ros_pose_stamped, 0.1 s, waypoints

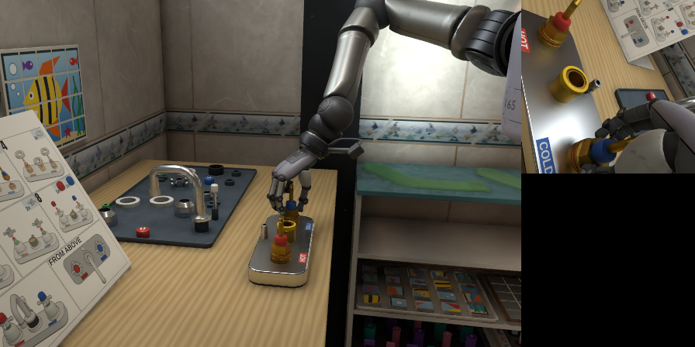R 455 -166 57, 0 0 -100, 96 26 0, 25, tips 13 20 105, 20 59 106, 5 57 106, -8 34 56. Base. Camera 622 707 396, -12 -95 -29, -99 12 1
pose: {position: {x: 0.4549, y: -0.1657, z: 0.0573}, orientation: {x: -0.607, y: -0.795, z: 0.000, w: 0.001}}
gripper: {position: 0.0252}
thumb: {thumb_x: 0.0127, thumb_y: 0.0202, thumb_z: 0.1047}
index: {index_x: 0.0199, index_y: 0.0593, index_z: 0.1057}
middle: {middle_x: 0.0051, middle_y: 0.0566, middle_z: 0.1056}
ring: {ring_x: -0.0083, ring_y: 0.0338, ring_z: 0.0556}
base: {forward: 0.0000, left: 0.0000, turn_left: 0.000}

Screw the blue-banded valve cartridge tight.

pose: {position: {x: 0.4529, y: -0.1654, z: 0.0593}, orientation: {x: -0.789, y: -0.614, z: -0.001, w: 0.002}}
gripper: {position: 0.0076}
thumb: {thumb_x: 0.0137, thumb_y: 0.0350, thumb_z: 0.1011}
index: {index_x: 0.0189, index_y: 0.0495, index_z: 0.1038}
middle: {middle_x: 0.0051, middle_y: 0.0522, middle_z: 0.1035}
ring: {ring_x: -0.0083, ring_y: 0.0338, ring_z: 0.0536}
base: {forward: -0.0002, left: 0.0000, turn_left: 0.000}
